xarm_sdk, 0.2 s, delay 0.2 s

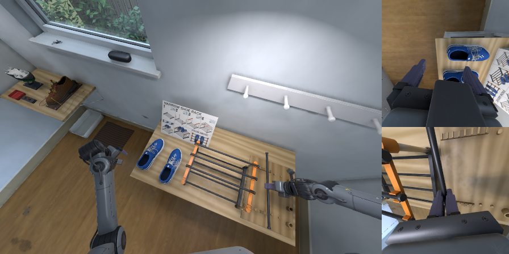R 194 -467 955, 12 27 -95, -31 -90 -30, 11. L 419 379 1069, 0 0 -100, 78 -62 0, 94. Base. Camera 222 -7 1790, 45 -5 -89, -12 -99 0
right.set_servo_cartesian([193.7, -467.1, 954.7, -162.7, -1.6, -19.4])
right.set_gripper_position(97)
left.set_servo_cartesian([419.4, 379.1, 1069.4, 179.9, -0.1, 51.7])
left.set_gripper_position(850)
base.move(0.0, 0.0, 0.0)

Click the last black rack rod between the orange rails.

right.set_servo_cartesian([186.8, -440.3, 1014.6, -164.5, -4.2, -2.7])
right.set_gripper_position(0)
left.set_servo_cartesian([419.7, 379.4, 1069.7, 179.9, -0.1, 51.7])
base.move(-0.1, 0.1, 0.0)
